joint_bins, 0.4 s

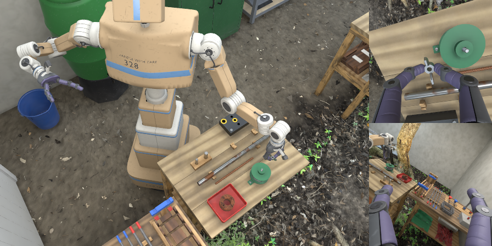R joints -19 48 54 130 -63 39 133, 306 -294 448, 48 87 -7, 80 -41 43, 126, tips 0 -74 146, 0 74 147. L joints 18 24 45 81 5 -104 69, 299 643 122, 5 10 -99, 55 -83 -6, 12, tips 0 13 145, 0 -16 146. Torso joints 615. Base. Camera 999 346 1500, -51 -10 -85, -17 99 -1

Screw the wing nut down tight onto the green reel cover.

128 128 128 128 128 128 128 255 128 128 128 128 128 128 142 134 99 112 154 120 179 1 128 128 128 128 128 128 128 128 128 128
